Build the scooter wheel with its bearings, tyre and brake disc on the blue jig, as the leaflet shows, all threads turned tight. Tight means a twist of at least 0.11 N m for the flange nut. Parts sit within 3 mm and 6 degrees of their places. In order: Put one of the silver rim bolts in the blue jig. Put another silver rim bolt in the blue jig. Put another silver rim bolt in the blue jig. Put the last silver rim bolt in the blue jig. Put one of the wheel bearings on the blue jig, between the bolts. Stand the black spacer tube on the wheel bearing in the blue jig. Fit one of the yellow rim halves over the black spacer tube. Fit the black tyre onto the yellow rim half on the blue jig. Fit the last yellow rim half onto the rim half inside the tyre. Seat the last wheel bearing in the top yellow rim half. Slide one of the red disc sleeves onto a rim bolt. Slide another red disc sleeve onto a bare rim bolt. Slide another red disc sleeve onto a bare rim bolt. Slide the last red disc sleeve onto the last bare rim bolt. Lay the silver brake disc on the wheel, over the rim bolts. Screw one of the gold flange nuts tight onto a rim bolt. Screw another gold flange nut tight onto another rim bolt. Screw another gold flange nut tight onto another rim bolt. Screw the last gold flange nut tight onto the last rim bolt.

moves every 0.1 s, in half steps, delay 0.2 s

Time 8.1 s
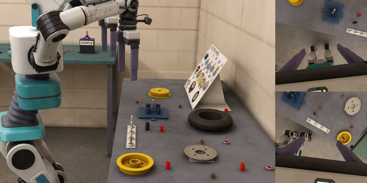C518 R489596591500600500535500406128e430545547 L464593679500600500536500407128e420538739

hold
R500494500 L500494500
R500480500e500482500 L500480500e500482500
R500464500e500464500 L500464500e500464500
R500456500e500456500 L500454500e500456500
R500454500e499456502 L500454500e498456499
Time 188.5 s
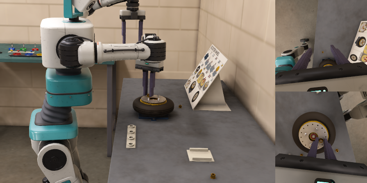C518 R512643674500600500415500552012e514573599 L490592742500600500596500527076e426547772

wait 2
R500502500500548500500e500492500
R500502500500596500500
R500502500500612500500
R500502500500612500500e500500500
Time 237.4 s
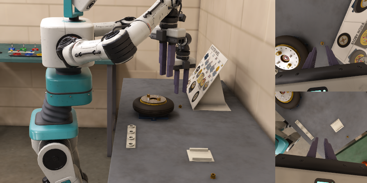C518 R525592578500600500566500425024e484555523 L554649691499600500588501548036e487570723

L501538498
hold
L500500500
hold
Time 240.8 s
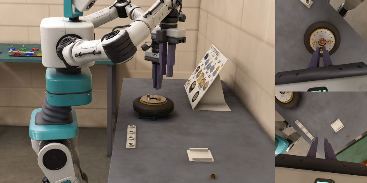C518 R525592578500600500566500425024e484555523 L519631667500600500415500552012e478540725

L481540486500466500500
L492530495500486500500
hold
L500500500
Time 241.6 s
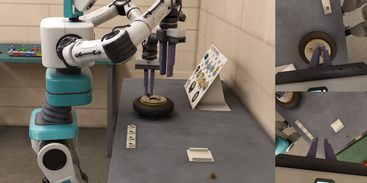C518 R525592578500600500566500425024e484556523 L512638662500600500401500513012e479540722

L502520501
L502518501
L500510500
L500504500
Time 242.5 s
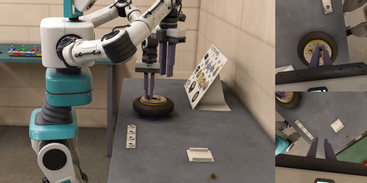C518 R524592578500600500566500425024e484556523 L512642661500600500402500518012e480543722

L500504500500614500500
L500504500500614500500
L502504501500614500500
L502504501500616500500e505518508
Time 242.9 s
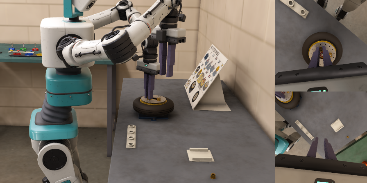C518 R524592578500600500566500425024e484556523 L512642661500600500449500586012e482548725

L502504501500616500500
L500504500500614500500
L500504500500614500500
L500504500500614500500
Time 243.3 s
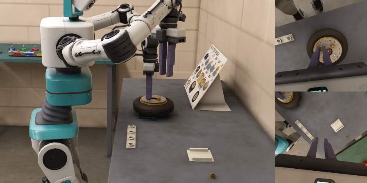C518 R524592578500600500566500425024e484555523 L512642662500600500533500594012e483552727

L500504500500614500500
L501504498499616502500e501514506
L501504498499616502500
L500504500500614500500
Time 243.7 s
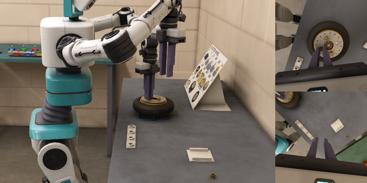C518 R524592578500600500566500425024e484555523 L512642662500600500593500536012e483556728

L500504500498614499500
L500504500500614500500
L501504498500616500500
L501504498500616500500e501510503
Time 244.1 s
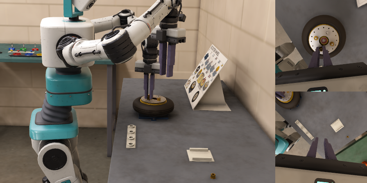C518 R524592578500600500566500425024e484555523 L512642662500600500588500452012e483559729

L500504500500614500500
L500504500500614500500
L500504500499614502500
L500504500499614502500
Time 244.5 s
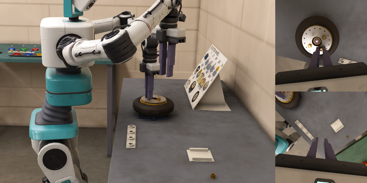C518 R524592578500600500566500425024e484555523 L512642662500600500519500402012e483561730

L500504500500608500510e501504498
L500504500500568500500
hold
L500504500500504500500
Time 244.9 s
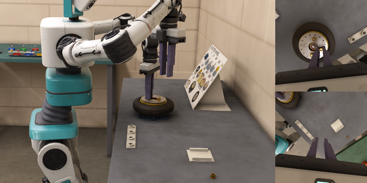C518 R524592578500600500566500425024e484555523 L512642662500600500443500418012e484563730

hold
hold
hold
hold
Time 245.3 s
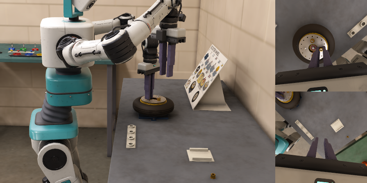C518 R524592578500600500566500425024e484555523 L512642662500600500439500421020e484563730

hold
hold
L500500500500452500500
L500500500500402500500
L500500500500388500500
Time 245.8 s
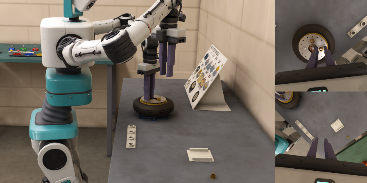C518 R525592578500600500566500425024e484555523 L512643662500600500452500412022e484563730

L500498500500388500500
L500498500500386500500e498486499
L500500500500386500500
L500500500500388500500
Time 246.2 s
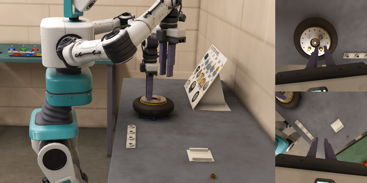C518 R525592578500600500566500425024e484555523 L512642662500600500536500407022e483561729

L500500500500388500500
L500500500500386500500e498482496
L500500500500386500500
L500498500500388500500
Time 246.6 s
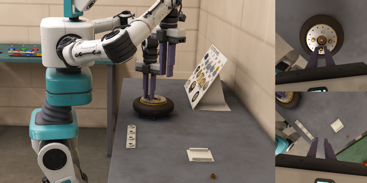C518 R525592578500600500566500425024e484555523 L512643662500600500595500468022e483558728

L500500500500388500500
L500500500501386498500
L500498500501386498500
L500500500500388500500e497480493
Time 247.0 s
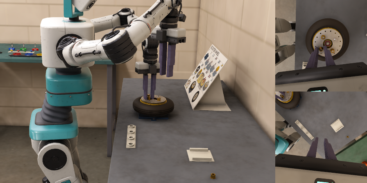C518 R525592578500600500566500425024e484555523 L513642662500600500586500552022e483555727

L500500500500388500500
L500498500498386499500
L500500500500386500500
L500500500500386500500
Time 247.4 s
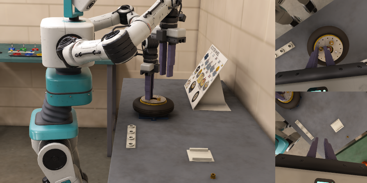C518 R525592578500600500566500425024e484555523 L512642662500600500516500599022e482551726

L500500500500388500500e496474488
L500498500500388500500
L500498500500386500500
L500500500500386500500
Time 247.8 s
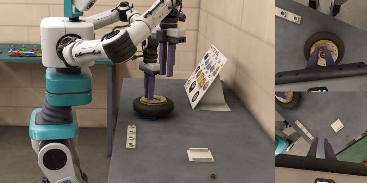C518 R525592578500600500566500425024e484555523 L513642662500600500434500575022e481546724

L500500500500396500478
L498500499500436500500
L500500500500478500500
hold
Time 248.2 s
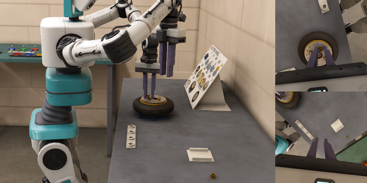C518 R525592578500600500566500425024e484555523 L512642662500600500401500514022e480542722

hold
hold
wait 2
L500500500502548501500
L500500500502598501500
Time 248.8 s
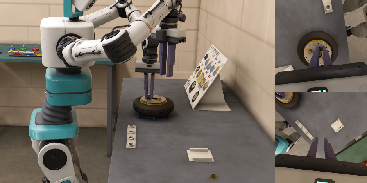C518 R525592578500600500566500425024e484555523 L512642662500600500401500513012e480542722

L500500500500612500500
L500500500500612500500
L500500500500614500500
L500500500500614500500e502516508
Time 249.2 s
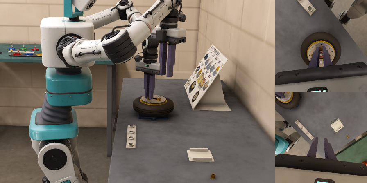C518 R525592578500600500566500425024e484555523 L512642661500600500432500573012e482547724

L500500500500612500500
L500500500500612500500
L500500500500614500500
L500500500500614500500
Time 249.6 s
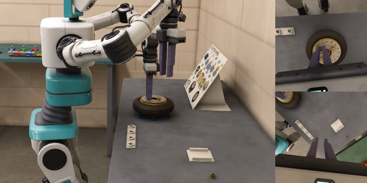C518 R525592578500600500566500425024e484556523 L512642661500600500512500599012e482552726

L500500500500612500500e501512506
L502500501500612500500
L500500500500614500500
L500500500500614500500
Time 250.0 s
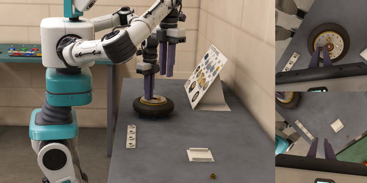C518 R525592578500600500566500425024e484556523 L512642662500600500584500555012e483555728

L500500500500614500500
L500500500500612500500e501508503
L501500498500612500500
L501500498500614500500
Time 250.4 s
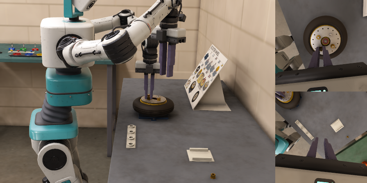C518 R525592578500600500566500425024e484555523 L512642662500600500596500471012e483558729

L500500500500614500500
L500500500500612500500
L500500500500614500500e500506504
L500500500499614502500
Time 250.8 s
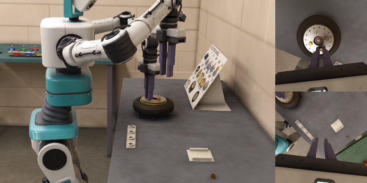C518 R525592578500600500566500425024e484555523 L512642662500600500539500408012e483561729

L500500500499612502500
L500500500500604500510
L500500500500566500500
hold
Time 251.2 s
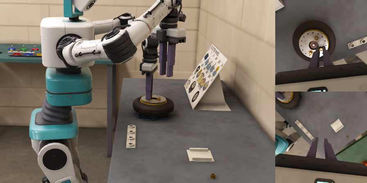C518 R525592578500600500566500425024e484555523 L512642662500600500456500410012e484563730

hold
L500500500500500500500
hold
hold
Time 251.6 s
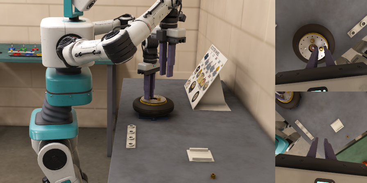C518 R525592578500600500566500425024e484555523 L513642662500600500439500421022e484564730

hold
L500500500500452500500e499488497
L500500500500402500500
L500500500500388500500
L498500499500388500500
L498500499500386500500
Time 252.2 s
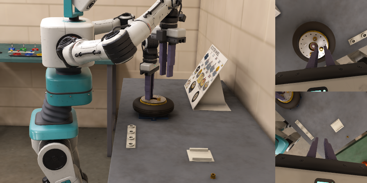C518 R525592578500600500566500425024e484555523 L513642662500600500482500402022e483562730

L500500500500386500500
L500500500500388500500e498488499
L500500500500388500500
L500500500500386500500
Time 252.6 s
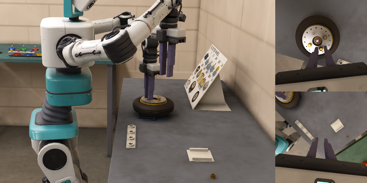C518 R525592578500600500566500425024e484555523 L512642662500600500564500423022e483560729

L500500500500386500500e498482496
L500500500501386498500
L501500498501388498500
L500500500500388500500
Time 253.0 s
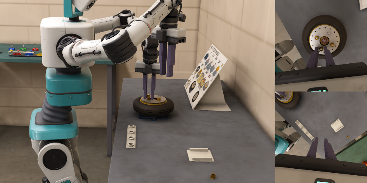C518 R525592578500600500566500425024e484555523 L513642662500600500600500500022e483556728

L502498501498386499500
L500500500498386499500
L500502500500388500500e498480492
L500500500500388500500
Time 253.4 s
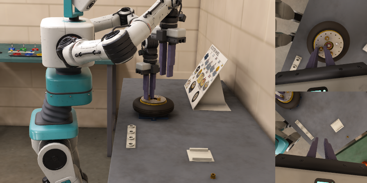C518 R525592578500600500566500425024e484555523 L513642662500600500564500576022e483554727

L500498500500386500500
L498500499500386500500
L500500500500388500500
L500500500500388500500e495474485
